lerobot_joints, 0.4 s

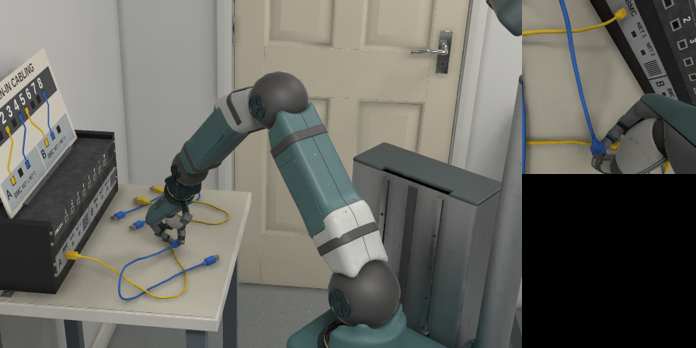R joints 99 35 101 13 -43, -44 -581 38, -41 3 -91, 41 -88 -22, 2, tips 15 34 124, 16 58 126, 7 45 63. Torso joints 595. Base. Camera 946 584 949, -66 -61 -44, -68 73 1
{"j1.pos": 99.0, "j2.pos": 35.1, "j3.pos": 100.5, "j4.pos": 13.5, "j5.pos": -43.2, "grip.pos": 2, "thumb_x.pos": 15.4, "thumb_y.pos": 34.3, "thumb_z.pos": 123.8, "index_x.pos": 15.8, "index_y.pos": 57.8, "index_z.pos": 125.6, "middle_x.pos": 6.5, "middle_y.pos": 45.1, "middle_z.pos": 63.2, "t1.pos": 595.4, "forward.pos": 0.0, "left.pos": 0.0, "turn_left.pos": 0.0}

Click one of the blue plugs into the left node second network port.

{"j1.pos": 96.4, "j2.pos": 43.2, "j3.pos": 82.8, "j4.pos": 36.0, "j5.pos": -49.2, "grip.pos": 0, "thumb_x.pos": 16.4, "thumb_y.pos": 38.6, "thumb_z.pos": 122.8, "index_x.pos": 16.4, "index_y.pos": 52.6, "index_z.pos": 124.2, "middle_x.pos": 6.5, "middle_y.pos": 44.2, "middle_z.pos": 66.1, "t1.pos": 595.4, "forward.pos": 0.0, "left.pos": 0.0, "turn_left.pos": 0.0}
